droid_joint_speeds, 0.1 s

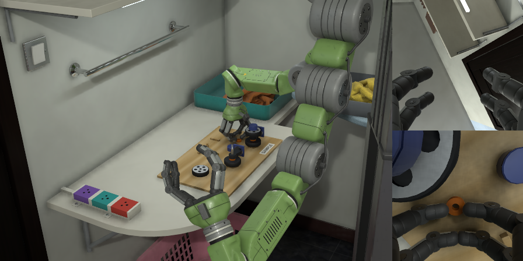R joints 33 -18 42 60 149 101 78, 369 -387 772, -1 0 -100, 79 61 -1, 14, tips 18 -17 131, 18 14 131, -18 6 129, -18 -6 129. L joints 60 25 -5 53 -116 160 -26, 409 450 1153, 43 -53 73, 89 11 -45, 61, tips 19 39 147, 18 -39 147, -18 -39 147, -18 39 147. Torso joints 809. Base. Camera 233 1407 1697, 14 -89 -44, -99 -14 -4

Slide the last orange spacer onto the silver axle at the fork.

[-0.04, -0.26, 0.27, 0.25, -0.14, 0.25, -0.38, 1.00, 0.000, 0.000, 0.000, 0.000, 0.000, 0.000, 0.000, 0.000, 0.000, 0.000, 0.000, 0.000, 0.00, 0.00, 0.00, 0.00, -0.01, 0.01, 0.00, 0.51, 0.000, 0.000, 0.000, 0.000, 0.000, 0.000, 0.000, 0.000, 0.000, 0.000, 0.000, 0.000, 0.000, 0.000, 0.000, 0.00]
